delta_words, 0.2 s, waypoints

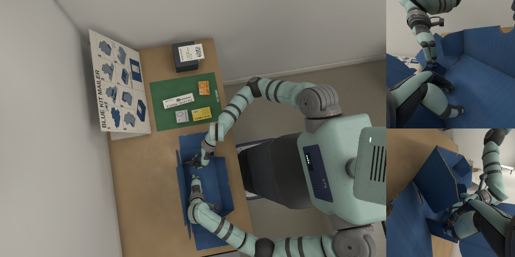R 25 1151 33, -64 76 -11, 14 -3 -99, 0, tips 11 32 104, 17 41 105, 5 43 104. L 38 1193 -71, 0 100 0, 16 0 -99, 38, tips 13 -14 105, 17 -64 106, 4 -65 105. Base. Camera 1209, 2 99 16, 100 -2 0

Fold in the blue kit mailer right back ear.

R down 3 away 1 tipaway 0t508530483i497479489m499491495 L right 12 up 38 near 14 tipaway 1 open 1t500501500i500500500m500501500 B500500500
